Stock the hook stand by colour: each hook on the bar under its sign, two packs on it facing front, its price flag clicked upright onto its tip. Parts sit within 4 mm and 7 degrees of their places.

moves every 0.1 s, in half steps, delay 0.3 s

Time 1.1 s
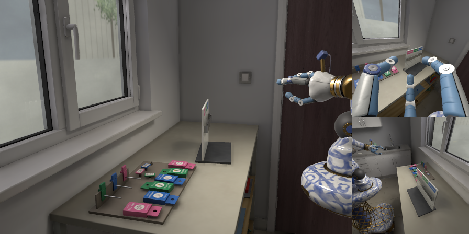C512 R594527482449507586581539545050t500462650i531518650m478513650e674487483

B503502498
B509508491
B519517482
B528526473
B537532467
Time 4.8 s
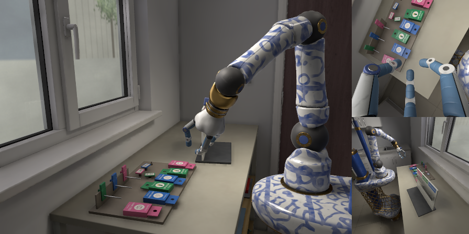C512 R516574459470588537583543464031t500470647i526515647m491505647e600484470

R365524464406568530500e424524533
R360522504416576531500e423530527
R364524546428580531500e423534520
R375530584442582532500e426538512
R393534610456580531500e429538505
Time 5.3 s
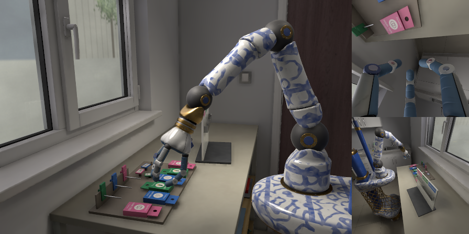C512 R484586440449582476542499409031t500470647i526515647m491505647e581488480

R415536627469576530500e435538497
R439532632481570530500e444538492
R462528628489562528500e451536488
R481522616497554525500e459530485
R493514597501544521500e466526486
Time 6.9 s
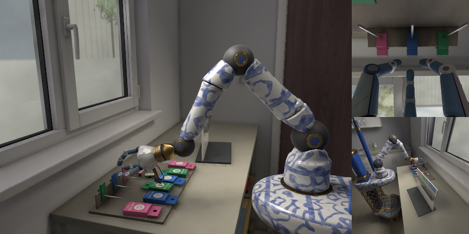C512 R451599494412538528456454423031t500470647i526515647m491505647e551507480

R481510504
R489504502
hold
R500500500
hold
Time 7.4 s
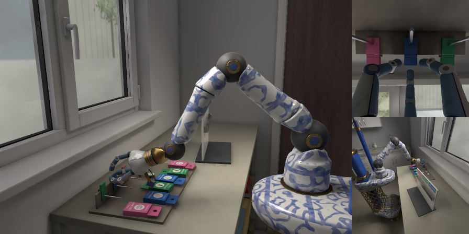C512 R444604495412540526457456422031t500470647i526515647m491505647e546512482

Rt500509500i492495500
hold
Ri493496500
Rt500504500i495498500
Rt500505499i493496498
Rt500507498i491494497
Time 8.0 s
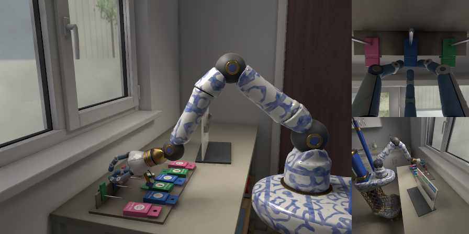C512 R443604495412540526457456422023t500477647i521512647m491505647e546513482

Rt500508497i490492496
Rt500509496i490490494
Rt500510495i491488493
Ri492486493
hold
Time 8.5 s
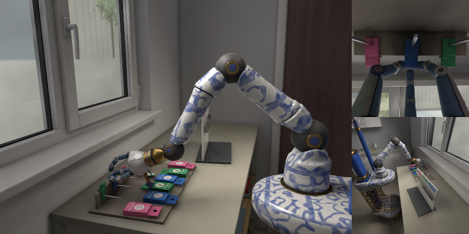C512 R443604495412540526457456422020t500478647i518513647m491505647e546513482

hold
R500478500
R506458499500498500500
R532446490500492500500
R558444488500486500500
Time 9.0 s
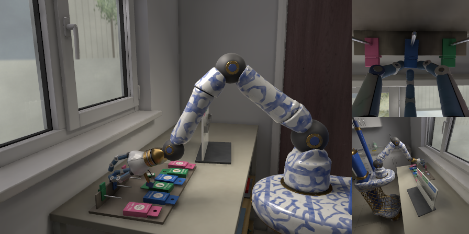C512 R443604495412540526457456422020t500478647i518512647m491505647e546513482

R582446493502482499500
R594448502502480499500
R600452515500478500500
R601456528500478500500
R600460538500480500500
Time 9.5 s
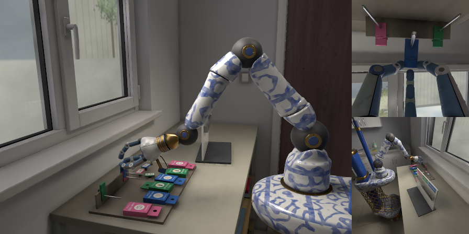C512 R456590493410540517465456417020t500478647i518512647m491505647e559501483

R599462545502480499500
R596466552502480499500
R594468560500482500500
R592472564500484500500
R590474565499484498500
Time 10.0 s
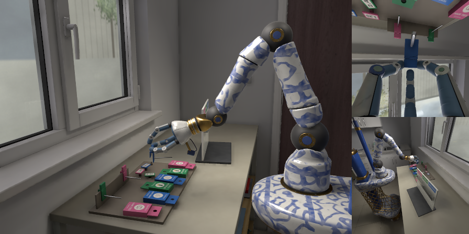C512 R482579501408540501480457412020t500478647i519512647m491505647e583489487

R588474569499486498500
R588476573500488500500
R585476575500490500500
R584478578500490500500
R582478579502492499500
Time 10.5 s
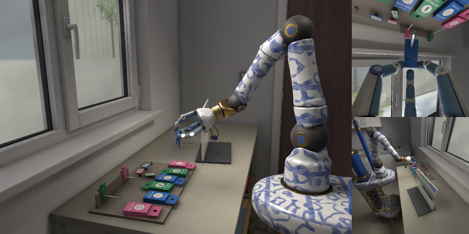C512 R505572517409540489492458410020t500478647i519512647m491505647e598485485

R581480582502494499500
R580482583
R577482587
R576482588
R574484589501502502500
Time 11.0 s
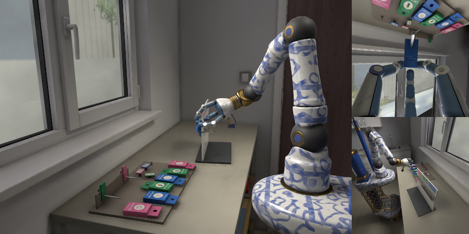C512 R527566537410541484498459409020t500478647i519512647m491505647e602485489

R570486591501504502500
R568488590501506502500e511518557
R564488592500508500500e515520556
R563488593500508500500
R559492595502510499500
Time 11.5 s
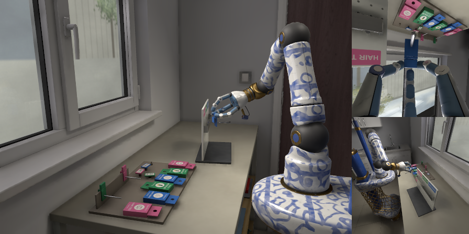C512 R546562559410540485496459409020t500478647i519512647m491505647e603488501

R556494597503512501500
R552494599501514502500
R547496602501516502500
R537500606501518502500
R530502608503518501500
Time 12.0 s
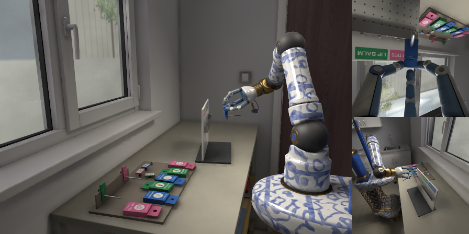C512 R562559584409541493489460409020t500478647i519512647m491505647e606495516

R515508610503518501500
R501512611503520501500
R478518604501522502500
R458524593501522502500
R450524572501518502500
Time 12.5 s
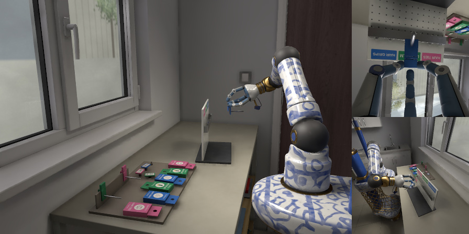C512 R570560612409541506477461411020t500478647i519512647m491505647e609507532

R455518550503514501500
R473508525502510499500
hold
hold
hold
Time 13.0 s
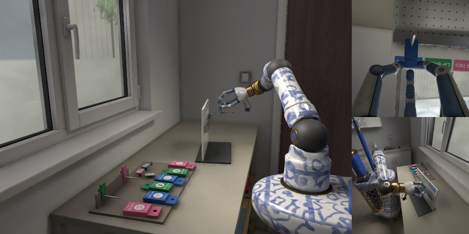C512 R561566632410540518465461415020t500478647i519512647m491505647e606518542

R479506503
R459512506498500501500
R451514508
R458512508498500501500
R471514506
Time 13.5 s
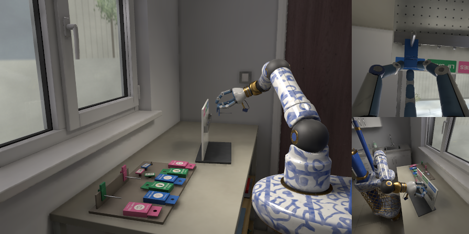C512 R558567632411541520464461415020t500478647i519512647m491505647e604518542

R482520501
R494522501
R500524500
R500520500
R500516500
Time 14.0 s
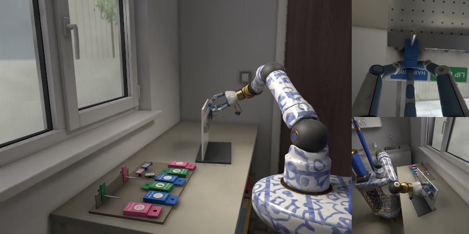C512 R550571634410540519464460416020t500478647i519512647m491505647e601522544

R500508500
hold
hold
Rt500485500i511506500
Rt500484499i509506499
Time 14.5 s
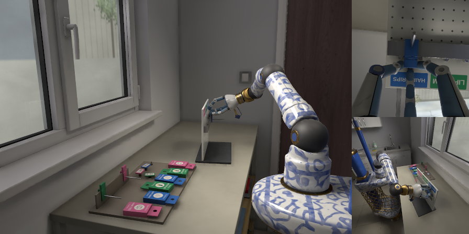C512 R550575634410540519464460416020t500478647i518512647m491505647e600523545

Rt500485498i509506498
Rt500494500i507504500
Rt500502501i503500501
Rt500505502i500499502
Rt500505501
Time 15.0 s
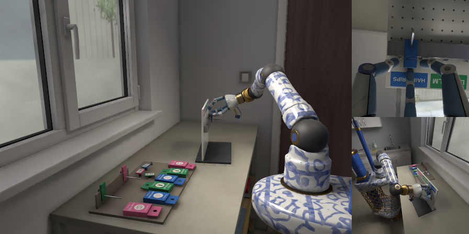C512 R550575634411540519464460416037t500463645i527517645m491505647e600523545

Rt500503500i498498501
R500500500i497497500
Ri497496500
Ri498496499
Ri498496498
R504498500i499495497
R521488497500498500500
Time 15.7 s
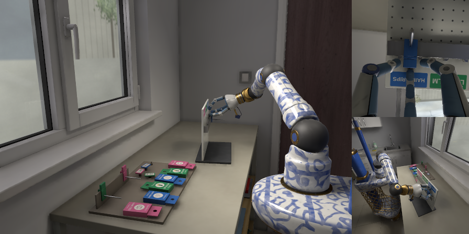C512 R550575634410540519464460416033t500468647i527516647m491505647e600523545

R544478488i501497498
R563470465500492500500i502502501
R569468440500484500500i502504502
R561472419498480501500i501504502
R545478403498478501500e526452461
R523484391498478501500
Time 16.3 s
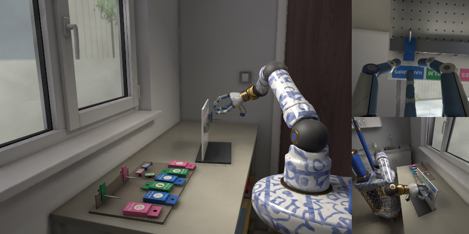C512 R558571631410540517466460415031t500468647i527512644m491505647e604520543

R507490386498480501500
R486496387497480499500
R475500387497480499500
R465504391499482498500
R457508393500484500500
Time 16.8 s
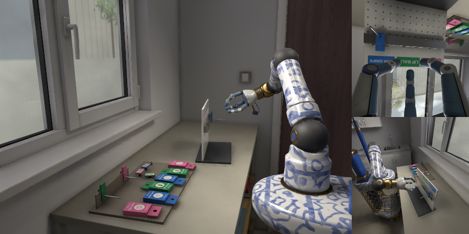C512 R568566605408539502480459411033t500468647i528516646m491505647e608507532

R451512394497486499500
R446512397497488499500
R441514400497490499500
R437516402497492499500
R435518406
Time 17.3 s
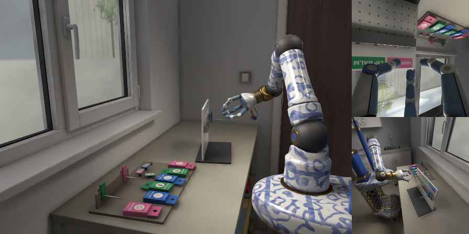C512 R559567577408539490492458409033t500468647i528516646m491505647e605496518

R431518408500496500500
R429518412500498500500
R427520413499502498500
R425520417497504499500
R422522421498506501500
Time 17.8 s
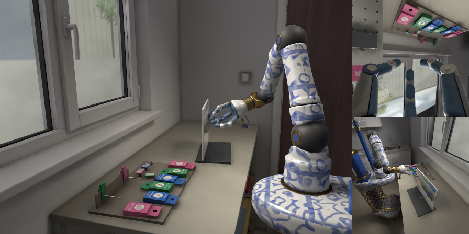C512 R542572553409539485497457410033t500468647i528516646m491505647e602490505

R418524425500508500500
R416524426500512500500
R414524430498514501500
R412526434498516501500
R407528441500518500500
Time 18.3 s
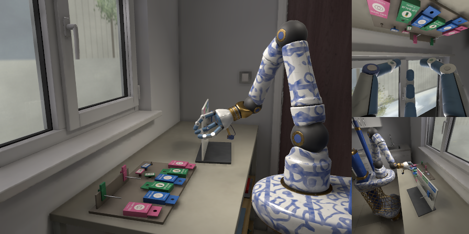C512 R521577532408538488493456410033t500468647i528516646m491505647e598487496

R404530445500518500500
R400530453498520501500
R397530459498522501500
R394532470500524500500
R393534480500526500500
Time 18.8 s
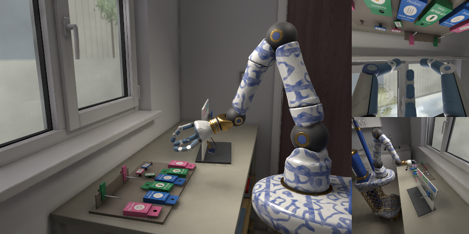C512 R498584515407538500481456412033t500468647i528516646m491505647e588489494

R392536495498526501500
R396534509498526501500
R412528517501522502500e432546496
R437520519501516502500
R464510514501510502500
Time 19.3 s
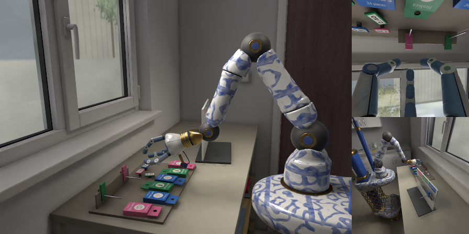C512 R471593509409538518464454419033t500468647i528516646m491505647e566498493

hold
hold
hold
hold
hold
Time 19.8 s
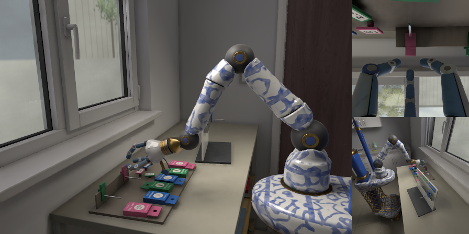C512 R457598512412538529455454423033t500468647i528516646m491505647e555506492

hold
R499498503
hold
hold
hold
Rt500502500i498499500
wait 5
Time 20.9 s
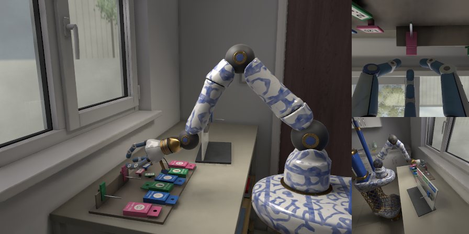C512 R457598513412537529455454423031t500470647i526515646m491505647e555505492

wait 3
R483516503501496502500
R467532508501494502500
R464534510501496502500
R473520509
R486508504
hold
hold
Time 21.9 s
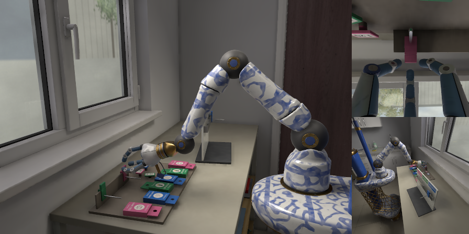C512 R452603514411536527458454422031t500470647i526515646m491505647e551511495

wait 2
Rt500509500i492496500
hold
Ri493496500
Rt500504500
Rt500505499i495495499
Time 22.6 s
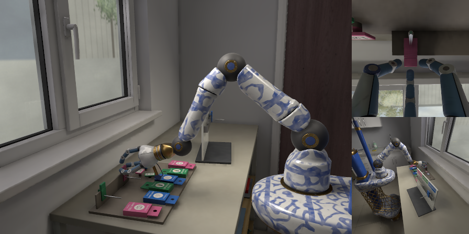C512 R450604514411536527458454422029t500472647i525514646m491505647e549512495

Rt500507499i493493499
Rt500508498i491491498
Rt500508497i490490496
Rt500509495i490489494
Rt500509494i492489495
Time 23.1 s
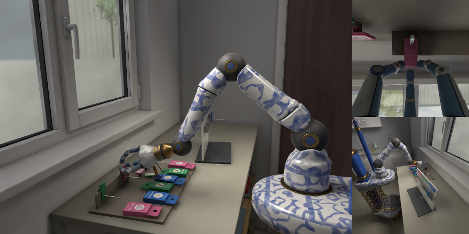C512 R450604514411536527458454422021t500478647i520513648m491505647e549512495

hold
hold
R500478500
R503454501499500498500
R522432501498498492500
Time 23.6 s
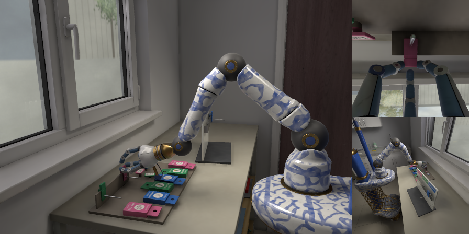C512 R450604514411536527458454422020t500478646i519512648m491505647e549512495

R543420502495498484500
R564416510492498479500
R579420518493498476500
R586428528493496476500
R587434532492496479500
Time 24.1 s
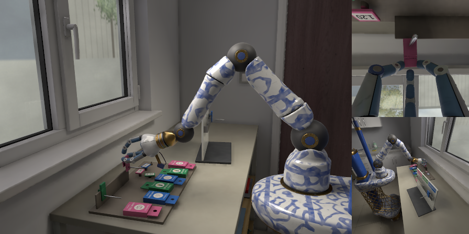C512 R454592514412541525456455422020t500479646i520512648m491505647e559502492

R572452531492498484500
R556468527495498487500
R546476522497498490500
R547478523498498492500
R548478525498498492500
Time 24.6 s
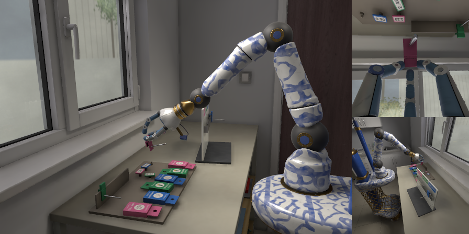C512 R475574521421557520450458424020t500479646i520512648m491505647e586488490

R550478529498498492500
R551476530496498493500
R556472532497498495500
R574468542497498495500
R589466552497498495500
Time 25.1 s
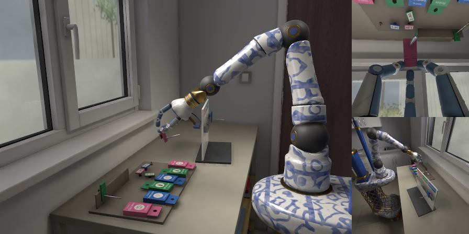C512 R488569527426564518448461424020t500479646i520512648m491505647e602487497

R598466558497496499500
R597470561
R596474564499496505500
R595478565500496507500e610564528
R594484567502498511500e606572521
